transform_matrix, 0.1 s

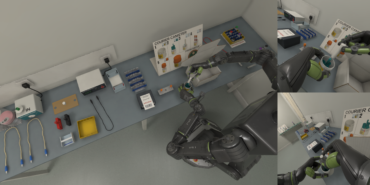R 456 2 222, -29 79 -53, 95 31 -5, 2, tips 15 34 124, 16 59 125, 7 45 62, -10 43 56, -22 42 51. L 440 20 124, 42 -74 -52, -86 -51 4, 48, tips 15 -15 124, 24 -78 125, 6 -78 125, -10 -43 56, -22 -42 51. Base. Camera 264 553 1183, 32 -20 -93, -62 -79 -4
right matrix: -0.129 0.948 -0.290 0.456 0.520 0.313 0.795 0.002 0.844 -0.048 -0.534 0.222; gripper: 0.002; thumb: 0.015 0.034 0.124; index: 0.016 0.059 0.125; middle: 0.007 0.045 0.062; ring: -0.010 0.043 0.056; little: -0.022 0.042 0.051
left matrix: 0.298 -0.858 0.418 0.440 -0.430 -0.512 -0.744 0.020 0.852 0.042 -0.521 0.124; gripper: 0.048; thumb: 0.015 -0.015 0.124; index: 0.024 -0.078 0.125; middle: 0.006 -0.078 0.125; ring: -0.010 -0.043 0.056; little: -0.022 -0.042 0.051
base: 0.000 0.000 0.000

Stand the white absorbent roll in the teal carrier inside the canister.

right matrix: -0.118 0.948 -0.297 0.457 0.541 0.312 0.781 0.001 0.833 -0.068 -0.549 0.218; gripper: 0.000; thumb: 0.016 0.044 0.121; index: 0.018 0.050 0.123; ring: -0.010 0.044 0.056; little: -0.021 0.041 0.052
left matrix: 0.298 -0.858 0.418 0.440 -0.429 -0.512 -0.744 0.020 0.853 0.042 -0.520 0.124; gripper: 0.033; thumb: 0.019 -0.055 0.111; index: 0.022 -0.057 0.121; middle: 0.005 -0.058 0.120
